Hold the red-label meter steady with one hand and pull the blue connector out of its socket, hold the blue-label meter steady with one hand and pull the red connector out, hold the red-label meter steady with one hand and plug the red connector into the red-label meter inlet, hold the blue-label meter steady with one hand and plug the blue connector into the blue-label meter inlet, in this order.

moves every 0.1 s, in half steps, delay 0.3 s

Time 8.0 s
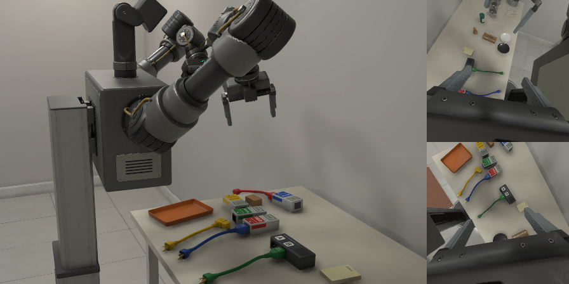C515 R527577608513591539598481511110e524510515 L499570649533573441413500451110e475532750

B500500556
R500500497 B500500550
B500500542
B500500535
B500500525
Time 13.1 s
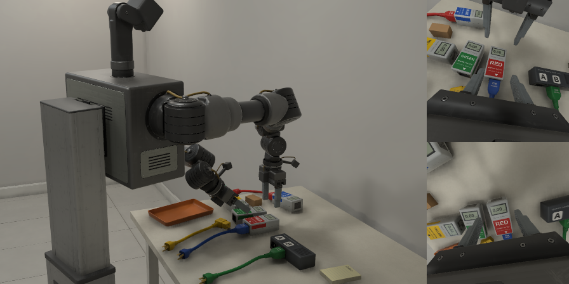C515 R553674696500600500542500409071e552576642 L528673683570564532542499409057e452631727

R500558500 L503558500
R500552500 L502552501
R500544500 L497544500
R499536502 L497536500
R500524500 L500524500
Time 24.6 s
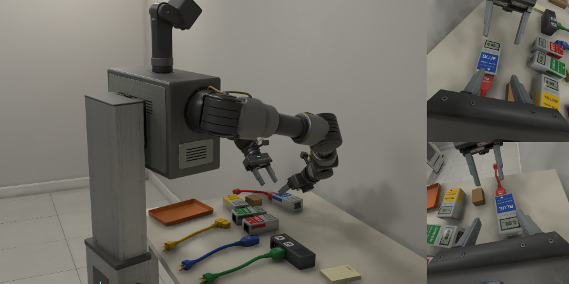C515 R576678738457565563583500556077e585595643 L560677759543564436417499444056e478593775

hold
hold
hold
hold
hold
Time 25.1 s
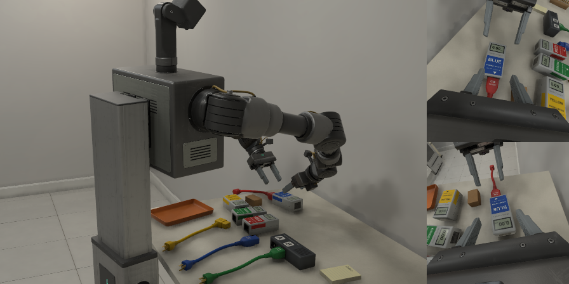C515 R578677739458565564583500555077e588595644 L562677760542564436417500444056e481593777

hold
R501504498498500499500 L501506498498500499500
R503514500 L503516500
R504524501497500498500 L504530501497500498500
R504532501495500496500 L506538502495500496500
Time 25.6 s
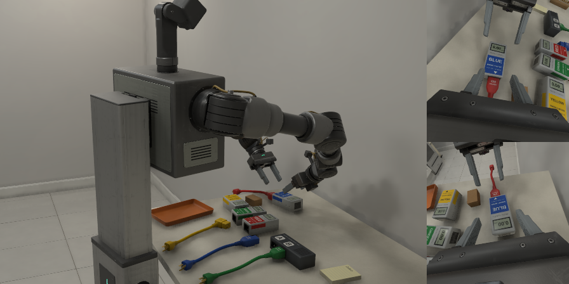C515 R578677739458565564583500555077e588595644 L563677760542564436417500444056e481593777

R503538500 L504544501496500495500
R500542500 L502546497
R501542498 L501544498
R500538500 L501538498
R500530500 L500528500
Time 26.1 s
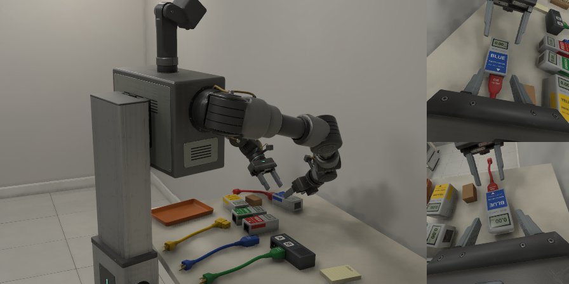C515 R579683740459567562583500556077e585599647 L564684761544561434417500445056e484603772

R500518500498500499460 L500518500500500500460
R500508500498500499460 L500508500500500500460
R500502500500500500460 L500504500500500500460
R500502500500500500460 L500502500500500500463
R500502500500500500490
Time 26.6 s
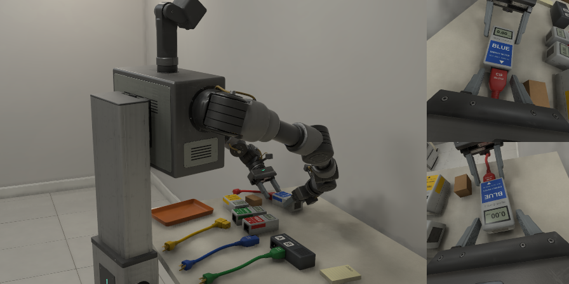C515 R579692740459567561583500555077e580606649 L564693761544561434417501445052e486612765

R500500500500500500490 L500500500
R500500500500500500490
hold
hold
hold
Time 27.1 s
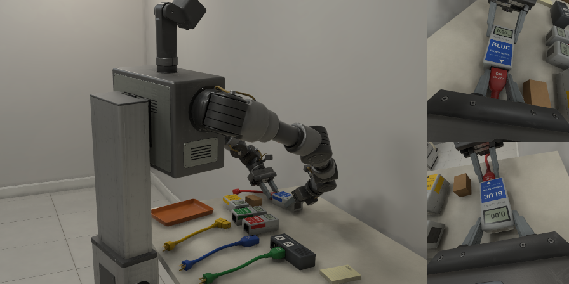C515 R579692740459567561583500556060e579607649 L564693760544561434417500445033e487613764

R501500498 L498500503
R504500495 L497502508
R505500491 L493502512
R507500488 L488502519
L484502528502498501500
L477502536
R511500489 L474502543
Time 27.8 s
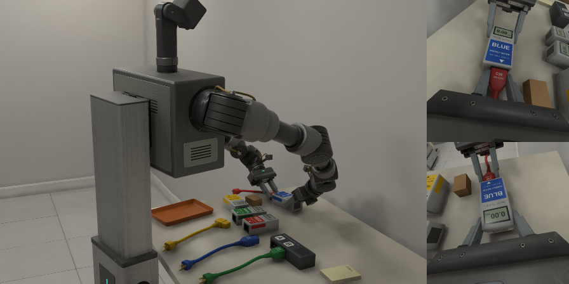C515 R579692740459567562583500555060e579607649 L564693761544560433416500445033e487614763

R513500490 L472502549
R515500487 L474502550
R518500483 L476502547
hold
hold
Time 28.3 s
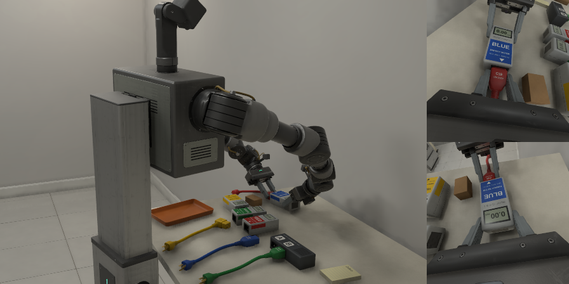C515 R577692742459567562583500555060e578608650 L561694763544559432416500446033e486616763

hold
L500500500
hold
hold
hold
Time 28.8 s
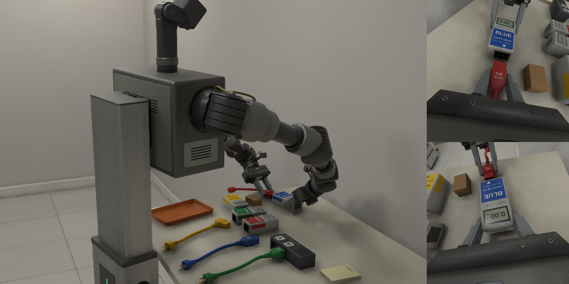C515 R580692740459567562583500556060e579607649 L558694769544561434417500444033e485617763

hold
hold
hold
hold
hold
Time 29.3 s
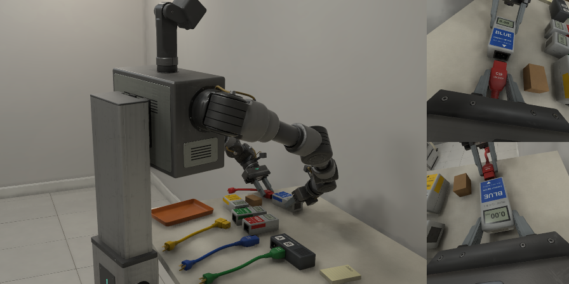C515 R579692740459567562583500556060e579607649 L558694769544561434417500444033e485617763

hold
hold
hold
hold
R500500500498500499518 L500498500502500501500
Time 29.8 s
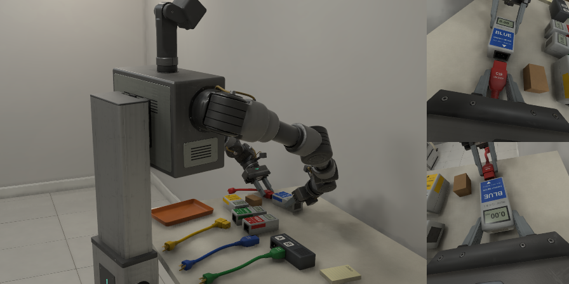C515 R579692740459567562583500556060e579607649 L558694769544561434417500444033e485617763

R500502500498500499516 L500494500503500502500
R500504500 L502484501506500505500
R500504500500500500503 L500472503512500507500
R500496500 L499460502515500509500
R498484499 L497450500519500512500
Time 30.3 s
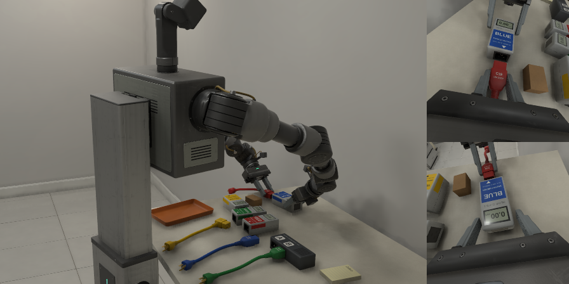C515 R580693740459568561583500556076e579607649 L558693769544562435417500444033e485615764

R500464497 L498448499519500515500
R500448497 L498448499519498515500e502420524
R502440497497506500500 L497452490517494511500e486436525
R502444494493512502500 L492458481515490504500e474442530
R502460491490518503500 L487468467511482499500e456458534
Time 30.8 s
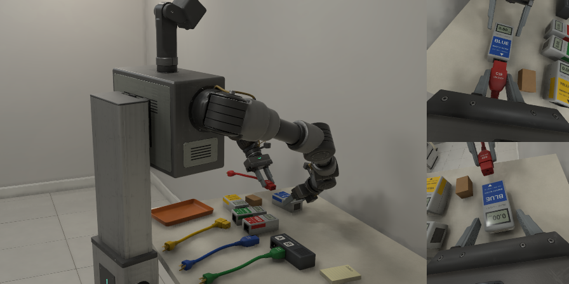C515 R579688740459568561583500555078e581604648 L558683769538574445417500444033e483594776

R503478490486524505500 L483476457508474493500e442476536
R505492486484528505500 L479484448505470491500
R503496487482530504497 L478490443503470490500
R504498485482530504497 L475494440501470488500
R505498484481532505500 L472496438501470488500
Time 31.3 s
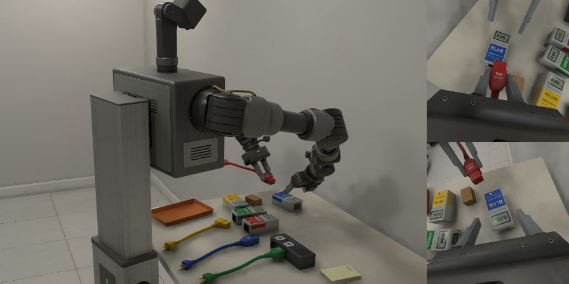C515 R580679738467572561590506542078e589592644 L556674762545579459427507432033e474582784

R505498484482532507500 L471496437500468490500
R504496485484532505500 L471498437502470491500
R504498485482532504500 L467500434501470493500
R504498485481532505500 L467498434498470493500e494534495
R502500484481532505500 L468498437498470493500e501536493
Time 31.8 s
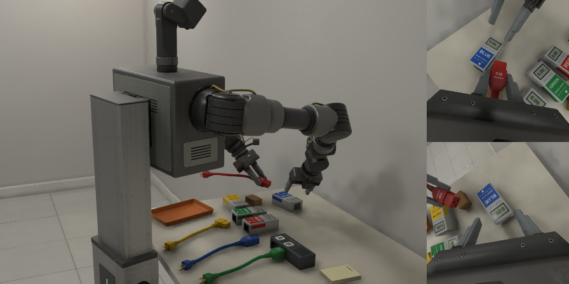C515 R581678734480580557598515514075e591587642 L549673746562575475449513415033e461585788

R503498482481532505500 L468498437498472493500e508542486
R503496482482534504500 L471500437496472495500
R503498482482534504500 L473500436495472496500
R502500481481532505500 L478500440496474499500
R503500482482532507500 L480500444496474499500
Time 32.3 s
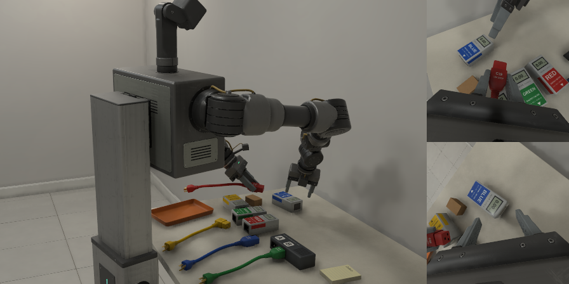C515 R583677730491588547597519483075e591584643 L541673730571570491474514405033e459594787

R503502482484532505500 L484500445496476499500
R502502481484532505500 L489502446494476501500
R503502480482532504500 L493500447493476502500
R504504478482532504497 L498500450495476504500e508582451
R503504480484530505500 L504502455495478504500e466616436
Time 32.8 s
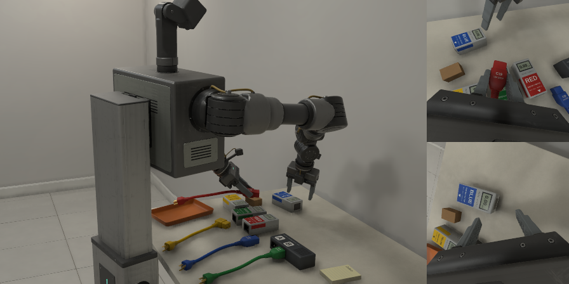C515 R583678725499594534586518453075e589582647 L536673715572569504496510401033e464609780

R502504478484532505500 L509504462494478505500e459620425
R502502478484532505500 L519500469494478505500e477594424
R503500477484532505500 L524502468494480508500e497574422
R505498474482532507500 L538502471493480509500
R505498474482532507500 L545506474493480509500
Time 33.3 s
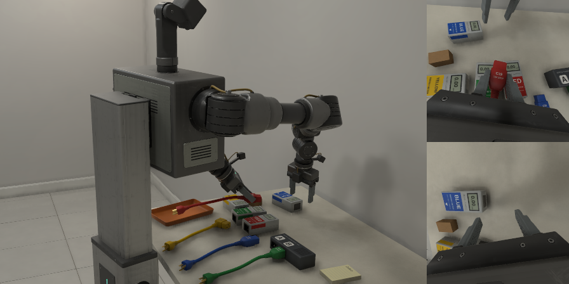C515 R584678720503598520569513428072e586582651 L537673704568572515516505401033e463631766

R504496475484530505500 L549510479493480509500
R503496477485528503500 L551510486495484509500
R502496481488520503500 L540512491495488509500
R501498488493514502500 L526508495497492508500
L512504497498496503500
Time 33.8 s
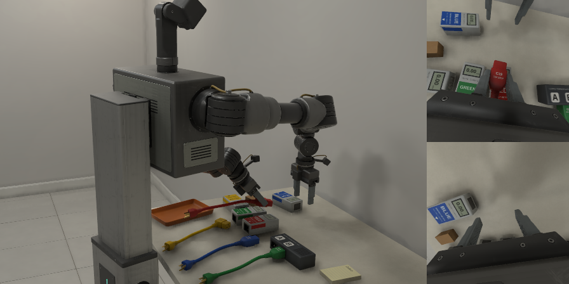C515 R585678714501600505546504411072e583583655 L548675697559578521533501406033e465647745

R500500497
hold
hold
hold
B498500500
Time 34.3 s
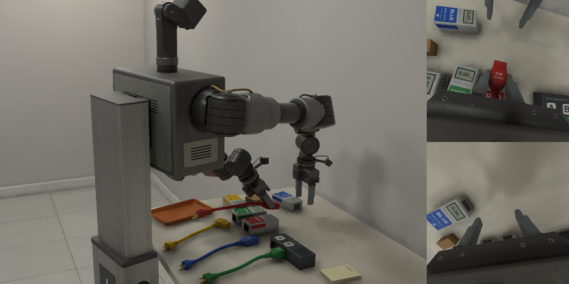C515 R585678712500600501538501407072e582583656 L553676696555580523538500407033e468651736

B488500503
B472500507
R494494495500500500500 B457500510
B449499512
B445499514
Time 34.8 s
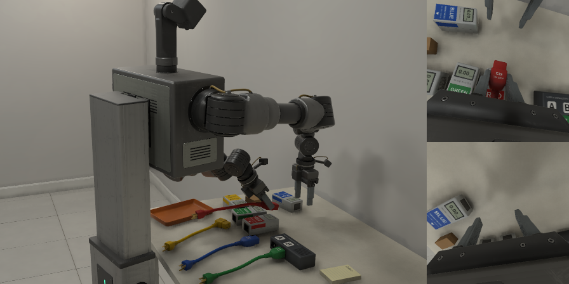C515 R584678711500600500538500408072e580583655 L551677696554581522538500407033e466651735

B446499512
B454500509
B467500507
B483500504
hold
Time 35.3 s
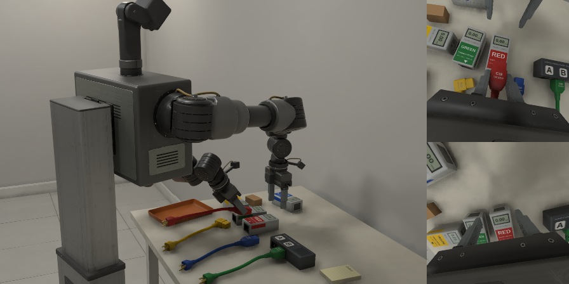C515 R557677698500600501542500409072e559583644 L525676682554580525542500409033e441651719

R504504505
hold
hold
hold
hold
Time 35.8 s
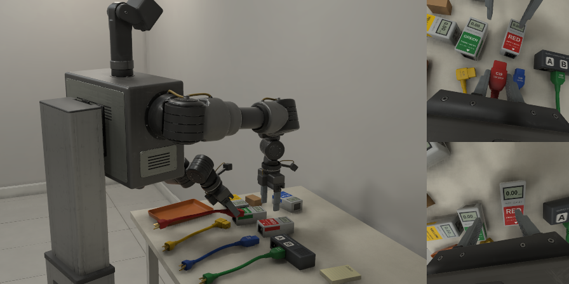C515 R552678696500600500543500410072e552583640 L520676679554580525543500410033e433651713

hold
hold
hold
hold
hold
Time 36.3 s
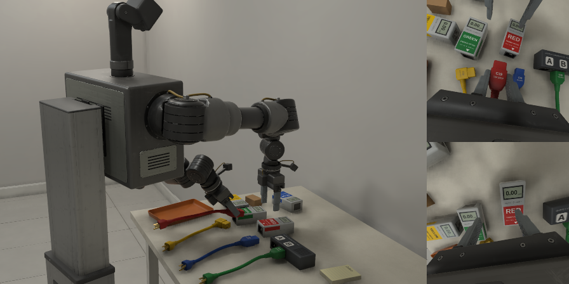C515 R552678696500600500543500410072e552583640 L520676679554580526543500410033e433651713

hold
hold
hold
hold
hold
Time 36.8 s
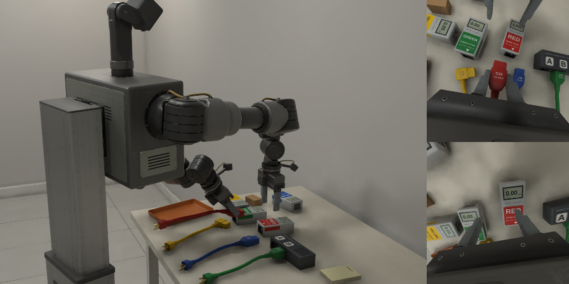C515 R552677696500600500543500410072e552583640 L520676679554580525543500410033e433651713

R505500496500502500500 L504498498500502500500
R516500492500504500500 L512500497500504500500
R529500485500508500500 L525500494499506502500
R540500481500510500500 L536500493499510502500
R547500478500512500500 L540498491500512500500
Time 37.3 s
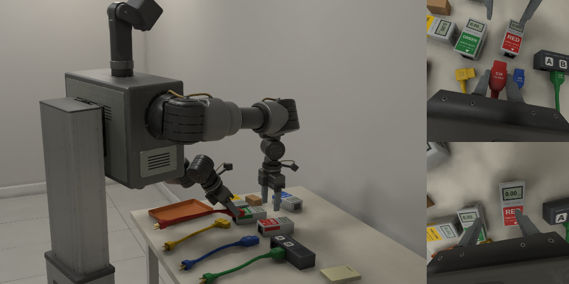C515 R553678695500600500542500409072e552583640 L521676679554580525542500409033e433651713

R547500478500512500500 L539500492500512500500
R533500483500508500500 L529498495500508500500
R521498489500506500500 L518500496500506500500
R509498495 L510498497
hold
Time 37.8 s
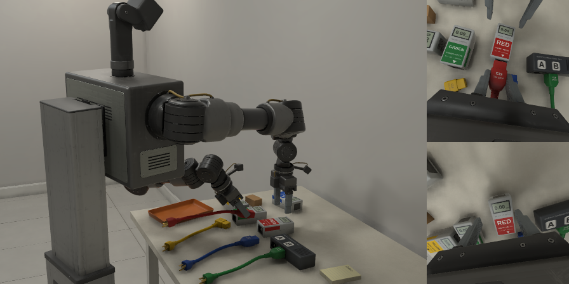C515 R563678691500600500534500406072e555583636 L530676677556581520534500406033e435654705

hold
hold
hold
R502514501 L498504499501500498500
R503530502 L497512498502500494500
R502548501498498499500 L497520498504500488500
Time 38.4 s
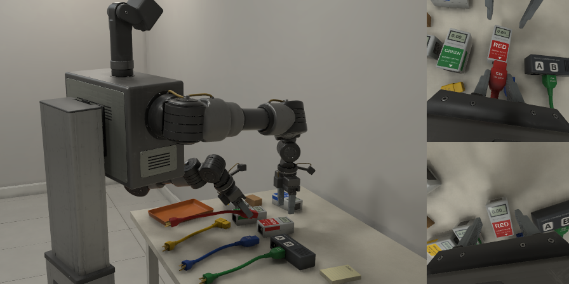C515 R565677690500600500532500405072e557583635 L532676677556580519532500405033e436654703

R500556503 L495528496505500484500
R500556503 L496534499505500484500
R502546501 L496534499504500485500
R500530500 L497534498503500487500
R498520499500500500460 L497534498504500488500
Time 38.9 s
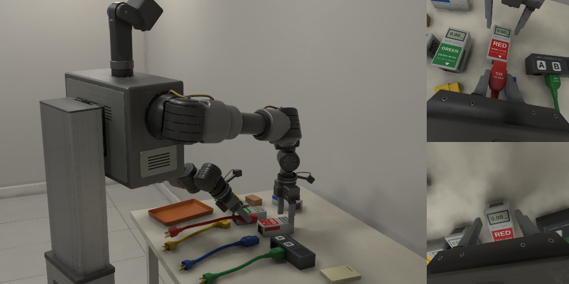C515 R566688690500600500533500406072e553589637 L531681676564574522533500405033e438648714

R500508500500500500460 L500530497504500488500
R500506500500500500460 L502526501505500491500
R500502500500500500460 L503522502e509498495
R500502500500500500490 L504518501e496510492
R500502500500500500490 L506512502e495510494
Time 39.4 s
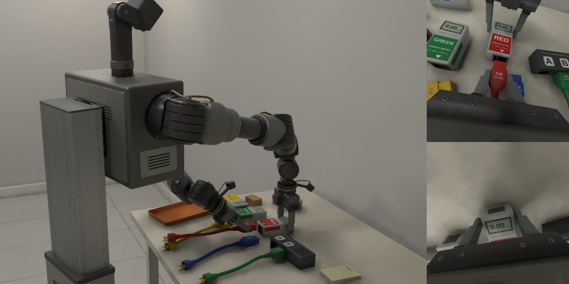C515 R566694690500600499533500406063e549595639 L531690676572565525533500405033e448636723

R500502500500500500490 L506506502e497504498
L506502502e497502498
Le498500499
L502500501
hold
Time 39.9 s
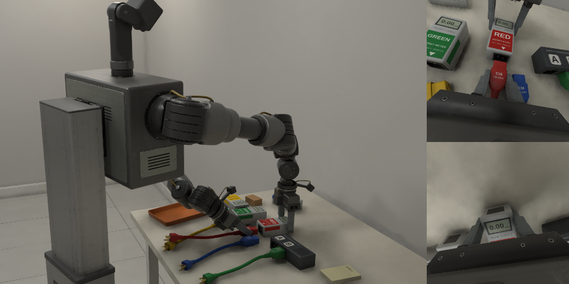C515 R566694690500600500533500406060e549595639 L532693676572564525533500405033e449637722

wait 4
L504500501500500497500
L509500502
L512498504
L514498505500498500500
L515500507
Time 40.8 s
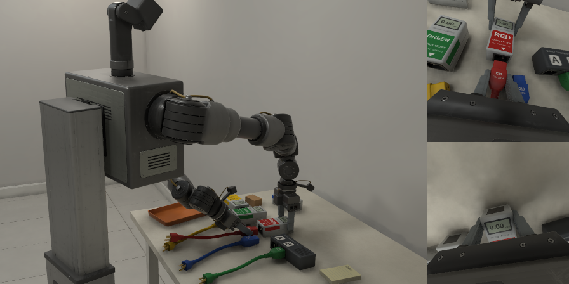C515 R566694690500600500533500406060e549595639 L533693677573564525533500405033e449637722

L516502505
L515500504
L510500503
R498502499 L508500503
hold
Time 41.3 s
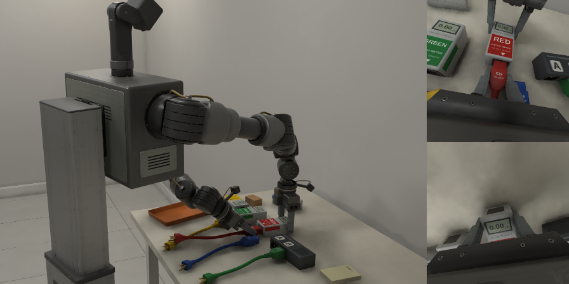C515 R566694690500600500533500406060e549595639 L536693678573563526533500406033e449638720

hold
R494502498 L509500505
R490502497 L515500507
R485502496500500500500 L521500509
R479502494 L527500511
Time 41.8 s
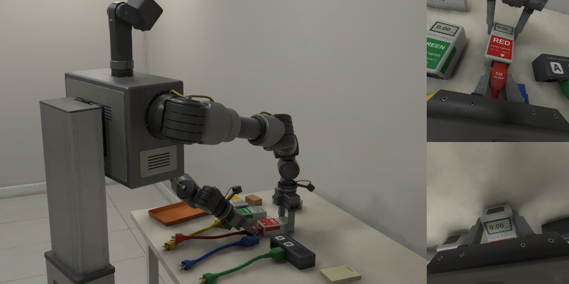C515 R566694690500600500533500406060e549595639 L537693678573563526533500406033e449638720

R475504493 L529500512
R471506492 L535500514
R466508492 L536500515
L533498516
R469510494 L527498514
